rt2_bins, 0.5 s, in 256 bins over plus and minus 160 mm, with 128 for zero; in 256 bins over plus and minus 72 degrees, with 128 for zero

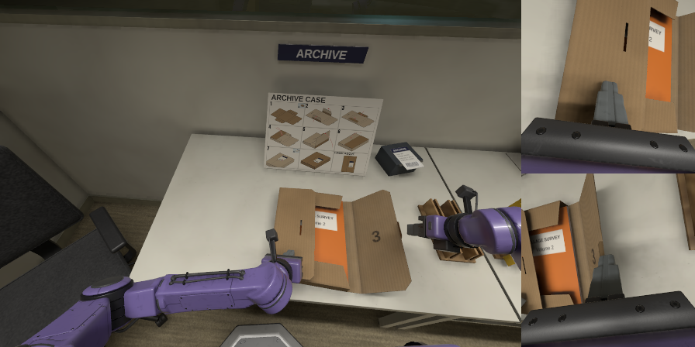R 372 -423 161, 43 8 -90, -17 -97 -17, 0. L 351 -100 65, 55 -36 -75, -23 -93 27, 0. Base. Head -2 50. Camera 125 -4 717, 64 -3 -77, -4 -100 0

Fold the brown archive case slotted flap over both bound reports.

0 122 124 118 128 128 125 255 128 128 128 128 128 128 255 128 128 128 128 128
